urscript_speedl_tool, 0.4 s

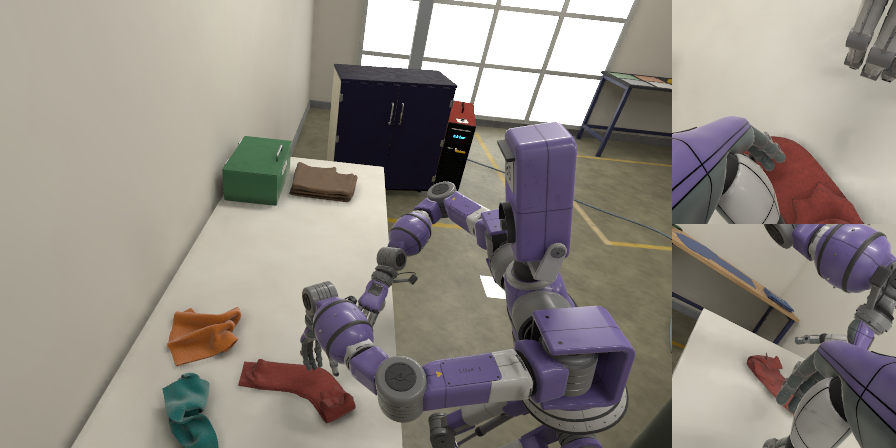R 171 908 855, -16 94 -30, -44 -34 -83, 36, tips 15 21 124, 21 72 125, 4 72 125, -13 72 122. L 55 908 717, 31 79 -52, 41 -61 -68, 89, tips 15 5 124, 21 -99 125, 4 -99 125, -12 -98 122. Base. Camera 991, 5 54 84, 100 -9 0

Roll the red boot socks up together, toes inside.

speedl(in_tool([0.000, 0.000, 0.000, 0.00, 0.00, 0.00]), a=5) # right
rq_move(158) # right
set_thumb([0.000, 0.000, 0.000]) # right
set_index([0.000, 0.000, 0.000]) # right
set_middle([0.000, 0.000, 0.000]) # right
set_ring([0.000, 0.000, 0.000]) # right
speedl(in_tool([0.000, 0.037, -0.010, 0.60, -0.02, 0.01]), a=5) # left
rq_move(17) # left
set_thumb([0.000, 0.000, 0.000]) # left
set_index([0.000, 0.000, 0.000]) # left
set_middle([0.000, 0.000, 0.000]) # left
set_ring([0.000, 0.000, 0.000]) # left
set_base([0.000, 0.000, 0.000])
